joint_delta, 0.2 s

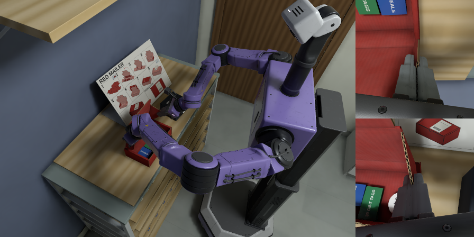R joints 76 23 89 107 -2 102 52, 550 -1 1007, 72 0 -69, 5 -100 5, 2. L joints 120 42 46 97 -69 -51 38, 611 208 1024, 40 -14 -91, 42 91 5, 6. Torso joints 823. Base. Camera 252 736 1927, 17 -61 -77, -95 -30 2

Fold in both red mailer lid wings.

R519372427411362677646498 L544488433598269567893494 B500500500
